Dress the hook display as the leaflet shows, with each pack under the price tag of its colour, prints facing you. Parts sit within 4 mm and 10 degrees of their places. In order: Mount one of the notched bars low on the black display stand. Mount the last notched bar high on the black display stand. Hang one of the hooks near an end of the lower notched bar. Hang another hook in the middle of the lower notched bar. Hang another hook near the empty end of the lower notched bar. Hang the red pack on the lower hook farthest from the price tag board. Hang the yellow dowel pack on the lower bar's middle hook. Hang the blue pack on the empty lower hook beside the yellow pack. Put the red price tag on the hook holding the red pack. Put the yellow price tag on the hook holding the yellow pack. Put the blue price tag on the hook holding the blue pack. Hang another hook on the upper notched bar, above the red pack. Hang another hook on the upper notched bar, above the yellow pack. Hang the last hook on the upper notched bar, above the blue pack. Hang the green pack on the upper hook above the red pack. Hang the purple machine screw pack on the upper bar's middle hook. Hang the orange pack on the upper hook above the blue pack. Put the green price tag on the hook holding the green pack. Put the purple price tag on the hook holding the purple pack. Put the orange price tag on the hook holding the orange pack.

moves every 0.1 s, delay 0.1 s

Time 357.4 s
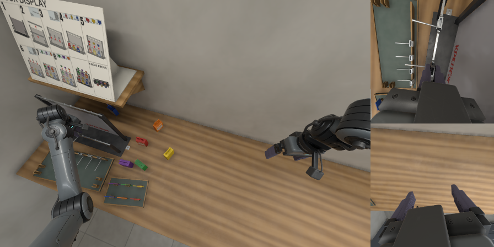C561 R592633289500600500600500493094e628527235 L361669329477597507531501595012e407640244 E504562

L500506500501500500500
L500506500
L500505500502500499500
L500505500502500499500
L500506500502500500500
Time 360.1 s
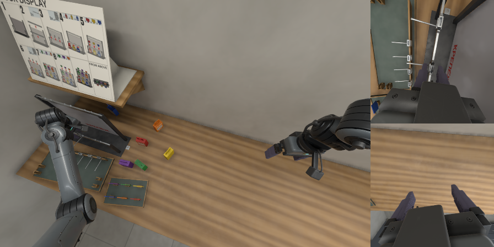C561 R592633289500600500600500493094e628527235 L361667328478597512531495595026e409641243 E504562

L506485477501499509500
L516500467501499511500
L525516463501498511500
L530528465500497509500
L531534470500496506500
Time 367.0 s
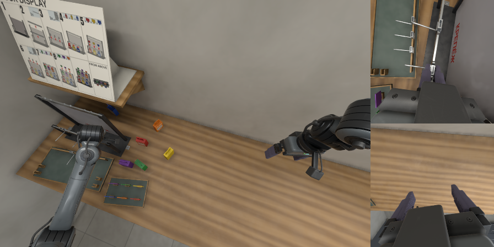C561 R592633289500600500600500493094e628527235 L387673320456588520531494595012e398642221 E504562

hold
hold
hold
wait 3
L500493500
L500487500
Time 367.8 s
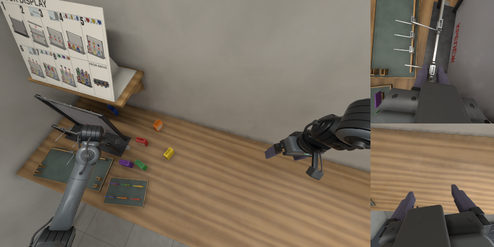C561 R592633289500600500600500493094e628527235 L387673320456588520531494595026e398642221 E504562

L500482501
L503480499501499499540
L516481493504493494540
L531488487508486488540e517509494
L542505487510479483540
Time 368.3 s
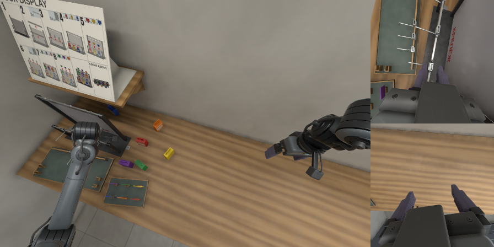C561 R592633289500600500600500493094e628527235 L394663317462590522520485597026e401644221 E504562

L547521489511474480540
L544531494510471480540
L539535498508468480540
L535535501506466481540
L533533503505466482536
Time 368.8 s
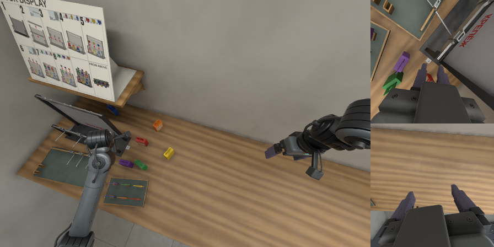C561 R592633289500600500600500493094e628527235 L415677314483596523464472589043e416650217 E504562

L530530504503466483500
L528526505501466484500
L526521506500467484500
L523517506500470485500
L516510505500478489500
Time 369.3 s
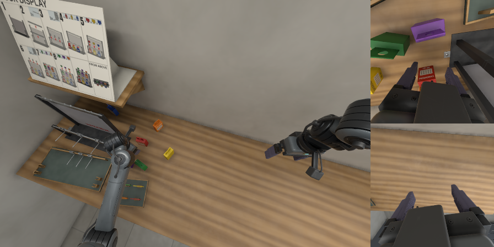C561 R592633289500600500600500493094e628527235 L430692317500598521412490546072e435652220 E504562

L509505504499486493500
L503501502499492497500
L502500501500497499500
hold
hold
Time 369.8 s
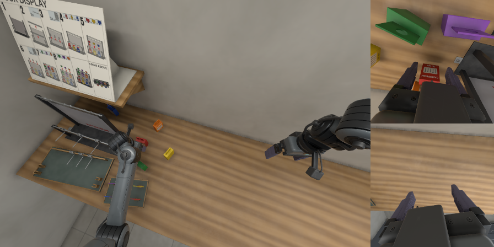C561 R592633289500600500600500493094e628527235 L434694318505598521404499528072e439652222 E504562

hold
hold
hold
L503501510499499499500
L506502520
L507501526
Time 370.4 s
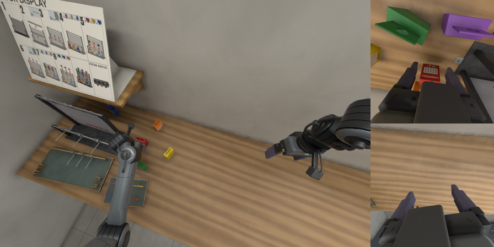C561 R592633289500600500600500493094e628527235 L435694321506598520404500527072e441651227 E504562

L506501523
L504501513
hold
hold
L500500499500500500497
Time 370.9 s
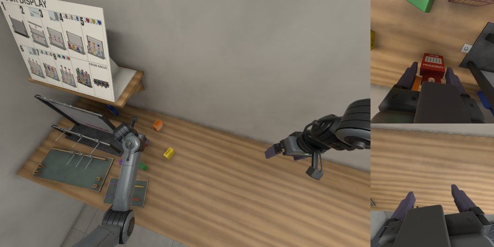C561 R592633289500600500600500493094e628527235 L437695329506598520404500527072e442650233 E504562

hold
hold
hold
hold
L500500500500500500497
hold
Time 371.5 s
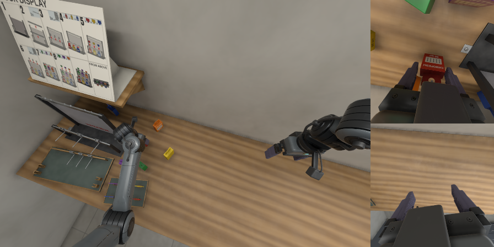C561 R592633289500600500600500493094e628527235 L437695329506598520404500527066e442650233 E504562

L500500500500500500497
hold
L500500500500500500497
hold
L500500500500500500497
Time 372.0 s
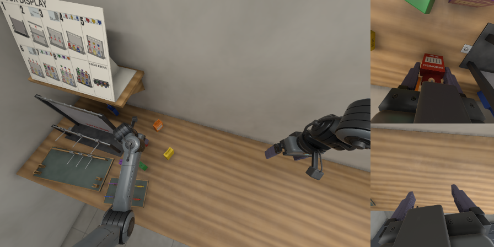C561 R592633289500600500600500493094e628527235 L437695329506598520404500527060e442650233 E504562

hold
L500500500500500500497
hold
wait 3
L500493500500500500497
L499485499
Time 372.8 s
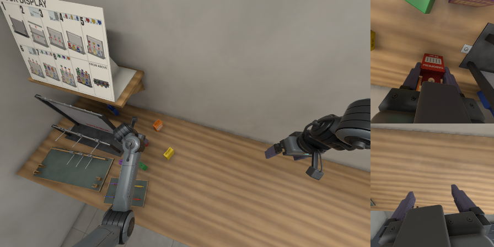C561 R592633289500600500600500493094e628527235 L437693328506598520404500527055e442650233 E504562

L496474490501500500500
L492466478503500500500
L485462469504499502500
L479462465505499503500e459500468
L471465465506499504500e464498464
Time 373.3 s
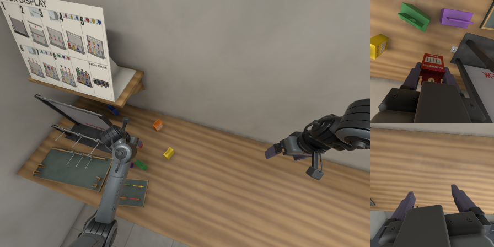C561 R592633289500600500600500493094e628527235 L429674314502596527404495526055e424651222 E504562

L465469465506499505500
L458475467506498505500
L452480470507498505500
L449486474507499505500
L446490477506499505500
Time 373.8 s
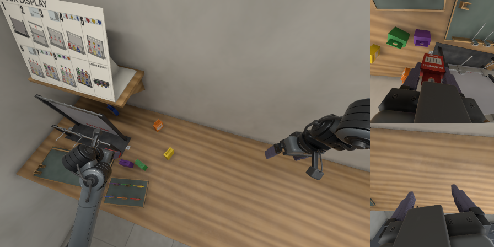C561 R592633289500600500600500493094e628527235 L408663299494592538404484523055e417650203 E504562

L443494482505498505500
L441497486505499504500
L440501490504499503500
L440504493504499502500
L440507498503500501500
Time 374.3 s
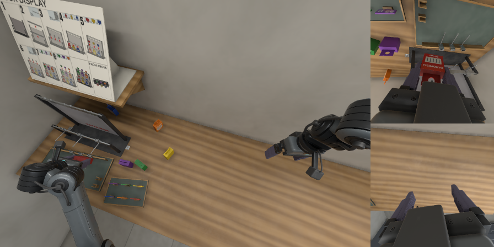C561 R592633289500600500600500493094e628527235 L376661292488588546405477519055e433653213 E504562

L442510502501501499500
L443511507500502498500
L443512511500502497500
L446515517500502495500
L449517522499503494500
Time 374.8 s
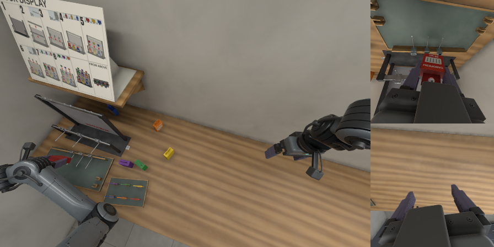C561 R592633289500600500600500493094e628527235 L343669298496588548404483523055e423646242 E504562

L454519527498504493500
L459521533497504492500
L472523539497504491500
L485523541498504492500
L499519533500503495500
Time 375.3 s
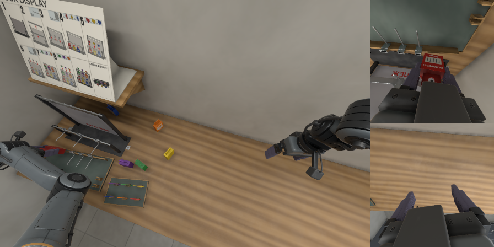C561 R592633289500600500600500493094e628527234 L327680316513589543405499530055e402626262 E504562

L507512522501502497500
L508507512
L504503506
hold
hold
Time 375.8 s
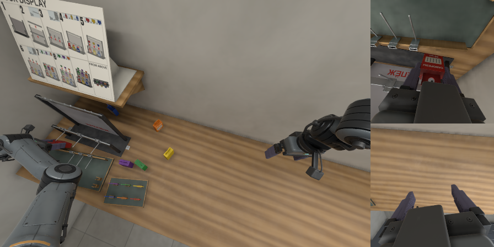C561 R592633289500600500600500493094e628527235 L329683320515589544405500531055e401622266 E504562

hold
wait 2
L502501505499500501500
L504501510498500501500
L505501512496500501500
L503502510493500503500
